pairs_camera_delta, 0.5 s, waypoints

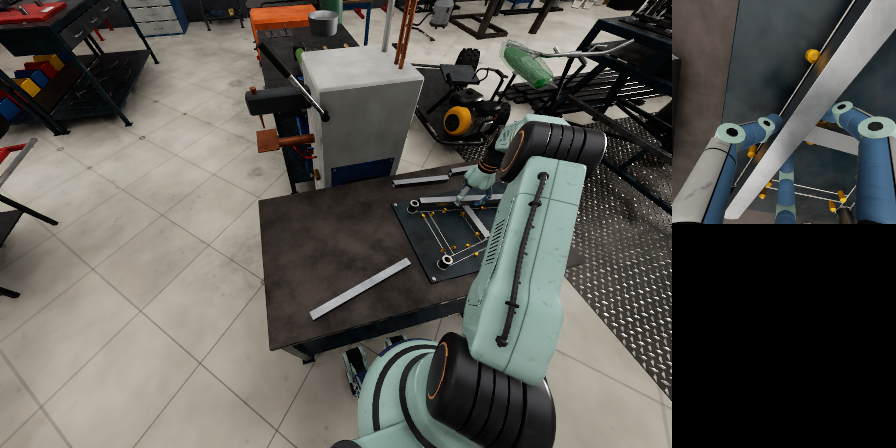R 496 -100 860, 0 57 82, 7 82 -56, 49, tips 0 -11 148, 36 24 146, -35 24 146. Base. Camera 1510, 0 -56 -83

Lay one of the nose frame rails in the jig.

position x=-2 y=+8 z=+7 grip=-15 thumb thumb_x=+0 thumb_y=+21 thumb_z=-13 index index_x=+3 index_y=-12 index_z=-1 middle middle_x=-2 middle_y=-12 middle_z=-1
